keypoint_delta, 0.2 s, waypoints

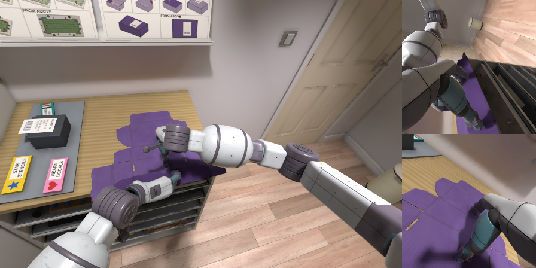R -62 729 538, -1 100 3, -29 -3 96, 119, tips 22 -11 152, 30 128 154, 6 129 154. L -70 699 364, -21 74 64, -95 1 -32, 119, tips 21 14 152, 30 -129 153, 3 -131 155. Base. Camera 1630, 11 74 66, 99 -14 0

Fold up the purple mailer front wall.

R500512498498504510502497501t503502501i500501500m500498501 L509516472490473523489475525t500500500i500500500m502502500 B500500500
